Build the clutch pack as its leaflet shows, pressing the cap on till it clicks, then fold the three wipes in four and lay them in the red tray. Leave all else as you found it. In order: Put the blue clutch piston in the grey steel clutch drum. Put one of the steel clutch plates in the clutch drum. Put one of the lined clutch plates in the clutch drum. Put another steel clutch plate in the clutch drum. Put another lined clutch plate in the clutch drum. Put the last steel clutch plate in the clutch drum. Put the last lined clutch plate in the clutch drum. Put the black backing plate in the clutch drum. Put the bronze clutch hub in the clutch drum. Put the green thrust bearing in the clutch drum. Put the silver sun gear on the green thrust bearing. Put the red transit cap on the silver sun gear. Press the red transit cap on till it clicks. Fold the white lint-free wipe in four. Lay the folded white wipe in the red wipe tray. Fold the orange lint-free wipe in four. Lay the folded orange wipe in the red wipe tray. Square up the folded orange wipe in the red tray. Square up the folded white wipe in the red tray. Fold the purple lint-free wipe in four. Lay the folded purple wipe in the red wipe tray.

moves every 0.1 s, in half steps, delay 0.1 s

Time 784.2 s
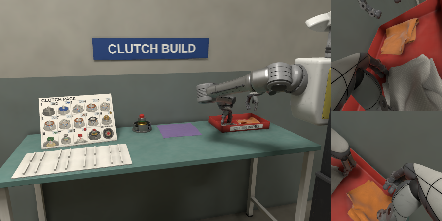C514 R653612693500600500463500593047t513519634i525582635m507582635r489544572e750558650 L606637685493600502437497422081t511498634i525401635m507400635r489456572e555565589

L500474497i501500500
L499468496500496500500i500499500
L497466494500492497500i500498500
L494466494499490496500
L492466494499488496500
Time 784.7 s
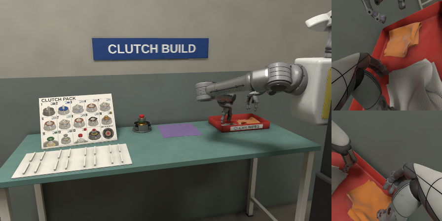C514 R653611693500600500463500593047t513519634i525582635m507582635r489544572e750558650 L606630685494600501440498420081t511498634i525401636m507400635r489456572e552562587

L490466496500486494500
L492468494500486494500
L493470493499488496500
L494474494499490496500
L497480497499492496500
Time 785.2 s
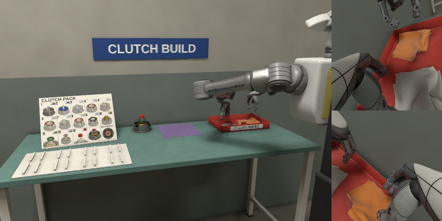C514 R653612693500600500463500593047t513519634i525582635m507582635r489544572e750558650 L603622684498600500450499414081t511498634i525400636m507400635r489456572e549559584

L497488497
L500494497500498500500
hold
hold
R497498497 L500494497500498500500t500497500i500501500m500502500
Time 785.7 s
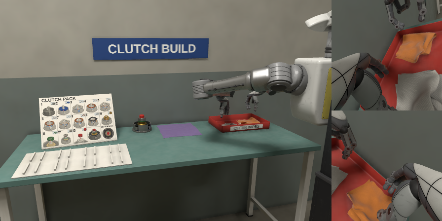C514 R653612693500600500463500593047t513519634i525582635m507582635r489544572e750558650 L602620683500600500453500412081t511498634i525400636m507400635r489456572e548559584

R492498497 L499488499500496500500t501494500i500505500m500505500
R486498497501502501500 L496478498500494500500t501491500i500508500m500508500
R479498495 L492470497500490500500t502490500i500510500m500510500e497484503
R469498494500504500500 L482466495500484500500t502489500i500510500m500511500e492482494
R461498493500504500500 L472466494500478500500t500496500i500501500m500502500
